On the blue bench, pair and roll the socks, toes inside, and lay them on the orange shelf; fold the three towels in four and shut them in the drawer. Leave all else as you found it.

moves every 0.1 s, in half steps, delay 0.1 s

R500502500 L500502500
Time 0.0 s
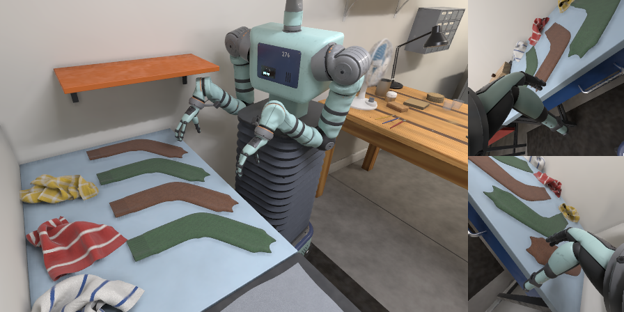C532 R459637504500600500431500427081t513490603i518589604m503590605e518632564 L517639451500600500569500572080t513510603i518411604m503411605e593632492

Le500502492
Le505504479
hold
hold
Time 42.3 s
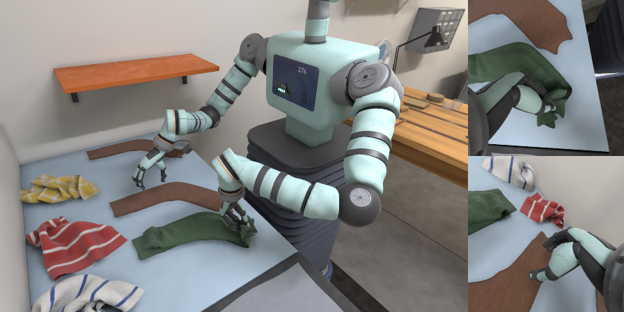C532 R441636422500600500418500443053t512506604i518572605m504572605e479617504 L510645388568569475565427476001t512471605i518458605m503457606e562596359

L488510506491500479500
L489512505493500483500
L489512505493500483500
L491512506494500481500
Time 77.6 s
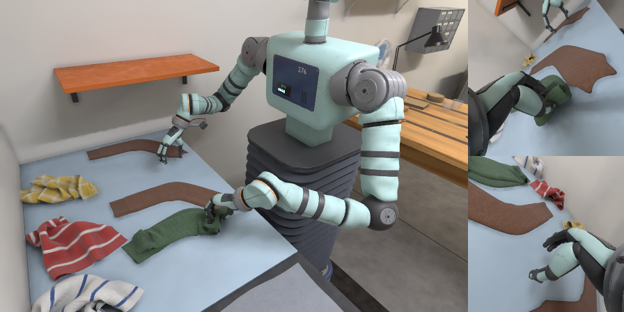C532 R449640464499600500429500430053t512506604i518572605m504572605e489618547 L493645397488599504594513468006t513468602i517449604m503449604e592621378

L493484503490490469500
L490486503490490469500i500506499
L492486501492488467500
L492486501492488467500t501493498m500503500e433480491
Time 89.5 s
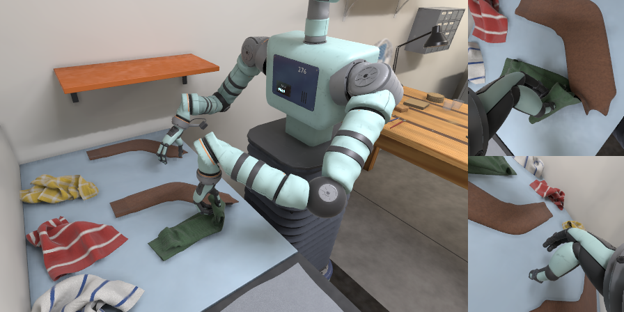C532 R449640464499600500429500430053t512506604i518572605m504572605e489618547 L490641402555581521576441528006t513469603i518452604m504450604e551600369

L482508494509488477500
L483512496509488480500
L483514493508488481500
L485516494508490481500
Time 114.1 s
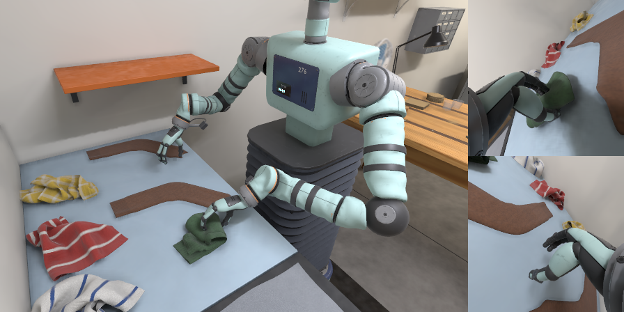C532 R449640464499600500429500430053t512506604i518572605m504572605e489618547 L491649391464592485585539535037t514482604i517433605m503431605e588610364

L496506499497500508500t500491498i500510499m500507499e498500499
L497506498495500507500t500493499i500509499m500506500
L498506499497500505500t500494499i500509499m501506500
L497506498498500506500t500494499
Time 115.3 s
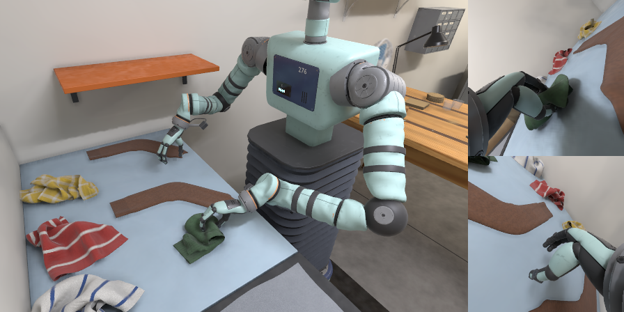C532 R449640464499600500429499430053t512506604i518572605m504572605e489618547 L488649390451585480579553532018t513472603i518442605m503441604e589612366

L498506499500498500500
Lm500505499
Li500508498
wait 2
Lt501493498
L501506498503500495500
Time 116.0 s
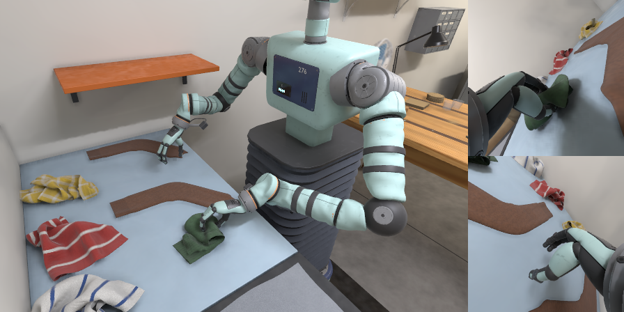C532 R449640464499600500429499430053t512506604i518572605m504572605e489618547 L487649390451585479578553532017t513472603i518443605m503441605e589612366

L507500500506500485500
L512496501510498475500
L516494502512498472500e486480482
L516492502512498472500
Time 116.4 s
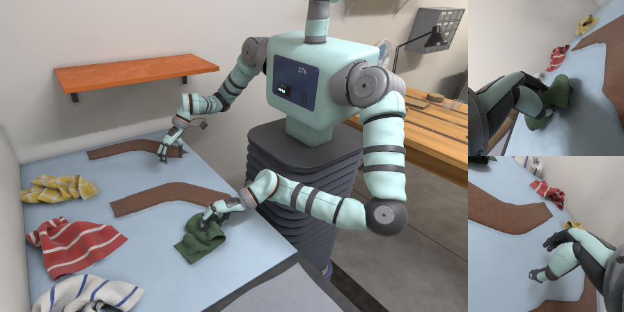C532 R449640464499600500429499430053t512506604i518572605m504572605e489618547 L489648390462591484584541536017t513472603i518443605m503441605e587609364

L516492502512498469500
L518490503512498469500
L519486504511498474500
L519484504513496475500t500493498i499506499
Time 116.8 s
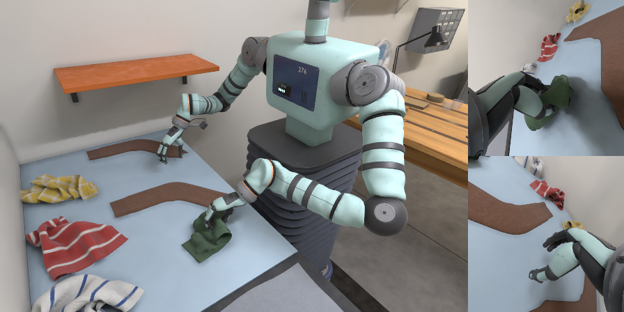C532 R449640464499600500429500430053t512506604i518572605m504572605e489618547 L494646391483598492590519540015t513472603i518445604m503443604e584606361

L519484504513494475500e481486489
L519482504510494475500t500493498m501503499e478484489
L519484504510494475500i500506499m501504500
L514486500512494476500t501492498
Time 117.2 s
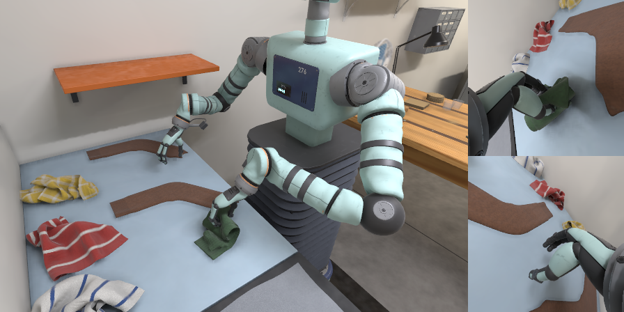C532 R449640464499600500429499430053t512506604i518572605m504572605e489618547 L498642392502600501590498544013t513471603i517446604m504444604e580603359

L502492497512494476500
L492494494511494478500i500506498m500504499
L487496494512494479500t501491498
L489496492512494479500
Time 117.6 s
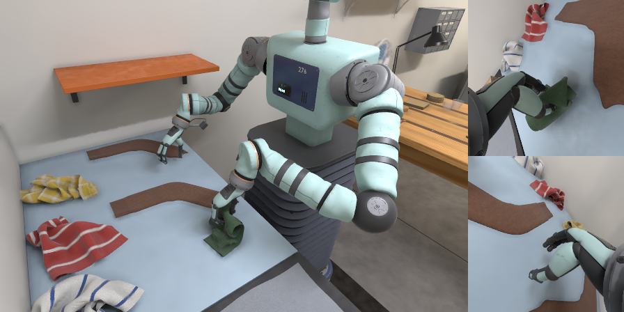C532 R449640464499600500429500430053t512506604i518572605m504572605e489618547 L499640391519598510586478547012t513471603i518447605m504445605e573600358

L489496492512492479500m500504499
L489498492512492479500t501490497i499507498
L485500490513492478500
L484502488513492478500m500504499
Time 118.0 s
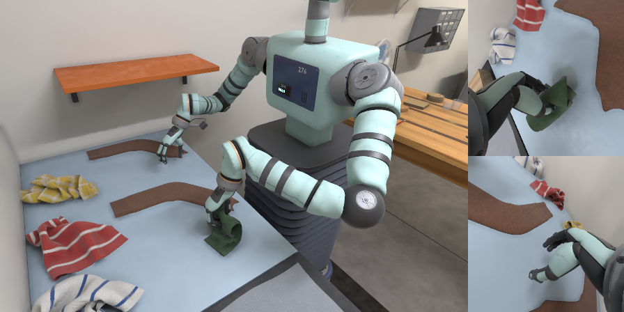C532 R449640464499600500429499430053t512506604i518572605m504572605e489618547 L496639390534592521578460549011t513471603i518448604m504446605e565596358

L483504490515492479500
L483506490515492479500m500504499
L484506488515492479500t501490497
L482508487515492479500
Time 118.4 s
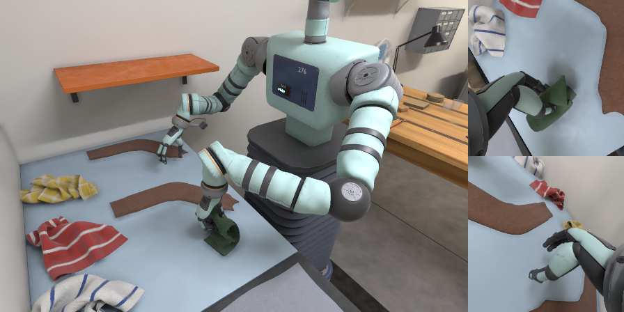C532 R449640464499600500429500430053t512506604i518572605m504572605e489618547 L493639388547581534566442547010t513471604i517449604m504447605e557593360

L479514485517492476500
L479520485520492475500i500507498
L479522485520492475500t501489496m500504498
L482520487517494480500
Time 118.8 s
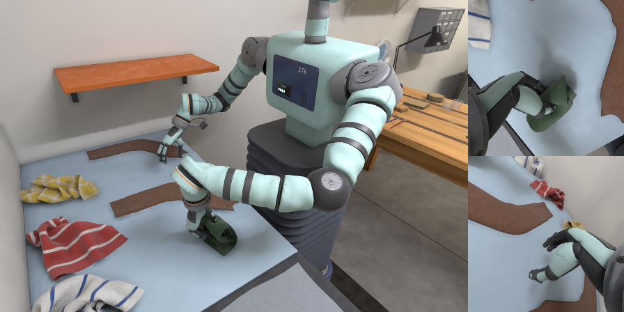C532 R449640464499600500429500430053t512506604i518572605m504572605e489618547 L488642385559564548550424541010t513471604i517449604m504447605e546590365

L492512494507496490500
Lm500504499
L503502500499500502500
hold
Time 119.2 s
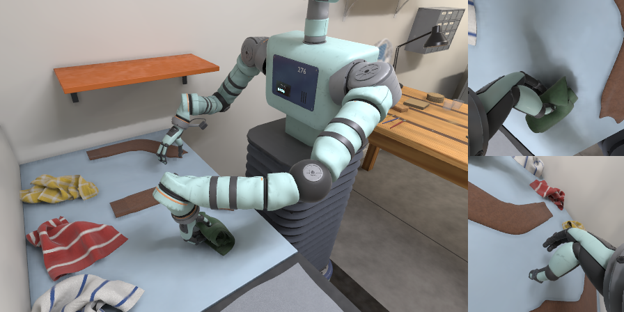C532 R449640464499600500429500430053t512506604i518572605m504572605e489618547 L486643384562557553543418537009t513470604i517449604m504447605e543590368

L503502500
hold
hold
hold
hold
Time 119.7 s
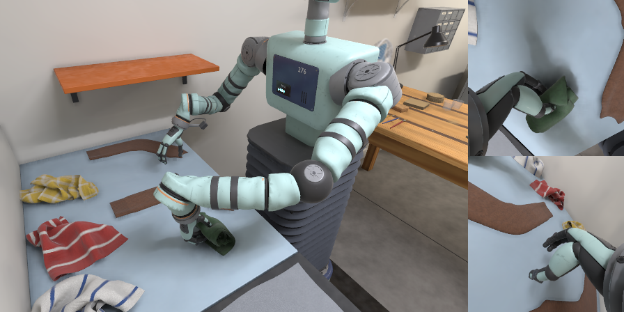C532 R449640464499600500429500430053t512506604i518572605m504572605e489618547 L486644383562558553544418538009t513470604i517449604m504447605e543590367

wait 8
L500504500
L498506499
L498508499
L500508497
L500504497
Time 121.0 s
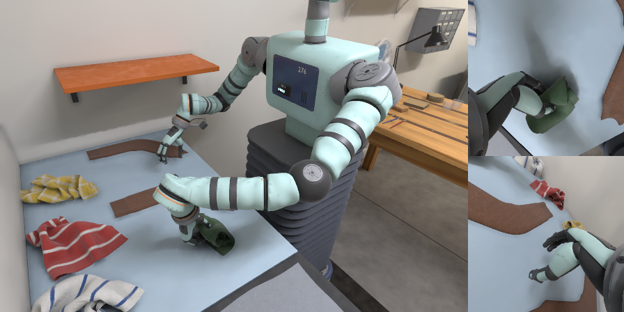C532 R449640464499600500429500430053t512506604i518572605m504572605e489618547 L486645383562558553544418537009t513470604i517449604m504447605e543590368

L498500499
L498498499t501493498i500504499m500502499
L500498497t500501500i500499500m500499500
L500498497t500511501i500491501m500493501
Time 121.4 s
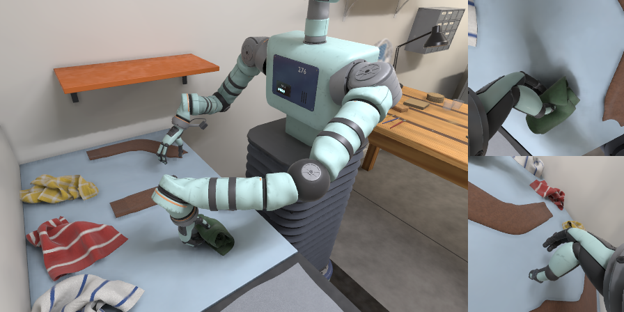C532 R449640464499600500429500430053t512506604i518572605m504572605e489618547 L485644383562558553544418537010t513471604i517449605m504447605e542590369

L497498498t500511501i500490501m500492501
L492496494t500511500i500491500m500493500
L486496488t500507500i500496500m500497500
L484496484t500502500i500499500
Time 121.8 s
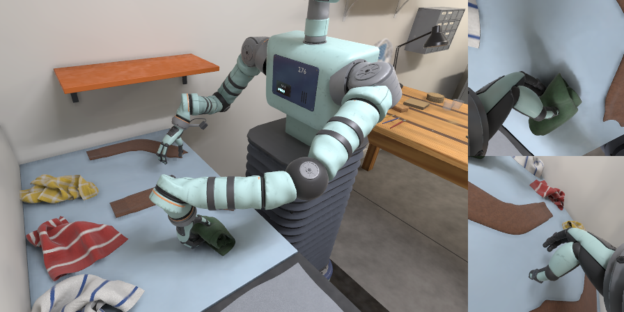C532 R449640464499600500429500430053t512506604i518572605m504572605e489618547 L484643381562558553544418537031t513483605i518439605m504439606e540588370

L484496484t500499500i500501500m500501500
L483494486t500498500
L485492487499500502500t500498500
L489482492492506511500
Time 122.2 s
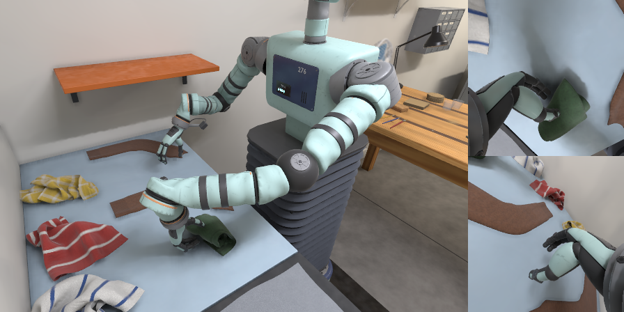C532 R449640464499600500429500430053t512506604i518572605m504572605e489618547 L479642378562558553544418537031t513483604i517439605m504439606e535585373

L495472497483512520500
L501466498480514525500
L502468504481514526500t500501500i500499500m500498500
L504478522487514525500
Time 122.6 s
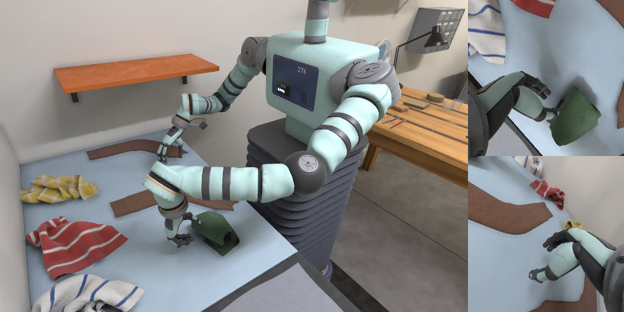C532 R449640464499600500429500430053t512506604i518572605m504572605e489618547 L478636376556573540559431542030t513482605i517439605m504439606e543585365

L507490542491516523500t500503500i500497500m500497500
L510494549493518524500e530526492
L511494550493518524500t500503500m500498500
L511494550493518524500t500503500i500498500m500498500
